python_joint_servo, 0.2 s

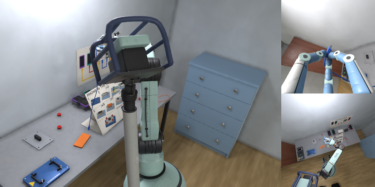R joints 53 -7 100 92 96 86, 415 -99 612, 73 67 -8, -11 0 -99, 4, tips 0 -13 146, 5 6 144, -7 6 145. Torso joints 229. Base. Camera -414 810 1072, 43 -74 -51, -83 -55 11
arm.servo_j([0.928, -0.130, 1.741, 1.610, 1.670, 1.500])
arm.gripper.move(0.004)
arm.move_thumb(0.000, -0.013, 0.146)
arm.move_index(0.005, 0.006, 0.144)
arm.move_middle(-0.007, 0.006, 0.145)
torso.move(0.229)
base.move(0.000, 0.000, 0.000)

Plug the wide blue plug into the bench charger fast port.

arm.servo_j([0.930, -0.128, 1.739, 1.611, 1.672, 1.501])
arm.gripper.move(0.000)
arm.move_thumb(0.000, 0.000, 0.139)
arm.move_index(-0.005, -0.003, 0.137)
arm.move_middle(0.006, -0.004, 0.136)
base.move(-0.001, -0.021, 0.000)
